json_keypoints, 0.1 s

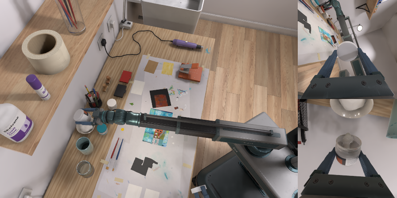R 810 -768 152, 76 -59 -26, 62 79 1, 66. L 486 -140 216, -26 -97 0, -25 7 97, 65. Camera 741 -158 1252, -25 -41 -88, -87 50 1
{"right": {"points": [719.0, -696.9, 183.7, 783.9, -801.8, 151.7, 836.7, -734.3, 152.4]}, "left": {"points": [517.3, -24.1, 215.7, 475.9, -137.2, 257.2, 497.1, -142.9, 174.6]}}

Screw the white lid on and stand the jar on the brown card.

{"right": {"points": [718.8, -696.9, 183.6, 786.7, -798.1, 152.0, 833.6, -738.1, 152.5]}, "left": {"points": [517.3, -24.1, 215.6, 477.1, -137.5, 252.3, 495.9, -142.7, 179.3]}}
